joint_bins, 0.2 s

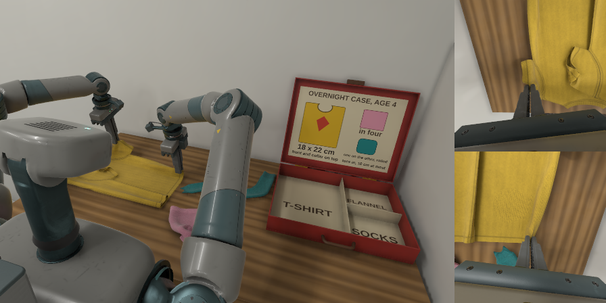R joints 125 -3 -125 78 -57 62 -24, 670 80 41, 22 0 -98, 98 1 22, 5. L joints 124 46 -120 81 107 -79 -60, 712 393 86, 21 0 -98, -98 0 -21, 4. Torso joints 457. Base. Camera -202 -340 651, 85 22 -48, 29 -96 6

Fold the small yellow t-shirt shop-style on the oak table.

137 128 123 143 122 115 141 0 137 140 129 151 120 132 141 11 128 128 128 128
